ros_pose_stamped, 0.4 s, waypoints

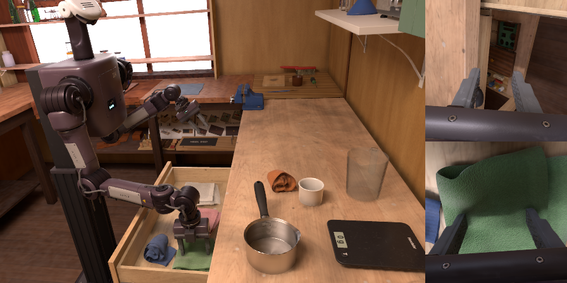R 465 -324 750, 2 1 -100, 100 6 2, 74. L 421 230 970, 58 0 -82, -82 1 -58, 40. Base. Camera 678 -1106 1514, -14 90 -42, 99 12 -7
right_pose: {position: {x: 0.4653, y: -0.3243, z: 0.7505}, orientation: {x: 0.686, y: 0.727, z: 0.011, w: 0.007}}
right_gripper: {position: 0.0743}
left_pose: {position: {x: 0.4207, y: 0.2304, z: 0.9699}, orientation: {x: -0.671, y: 0.677, z: -0.214, w: 0.213}}
left_gripper: {position: 0.0401}
base: {forward: 0.0000, left: 0.0000, turn_left: 0.000}

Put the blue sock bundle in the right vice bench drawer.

right_pose: {position: {x: 0.4618, y: -0.3247, z: 0.7853}, orientation: {x: 0.685, y: 0.728, z: 0.017, w: 0.015}}
right_gripper: {position: 0.0744}
left_pose: {position: {x: 0.4207, y: 0.2303, z: 0.9700}, orientation: {x: -0.671, y: 0.677, z: -0.215, w: 0.213}}
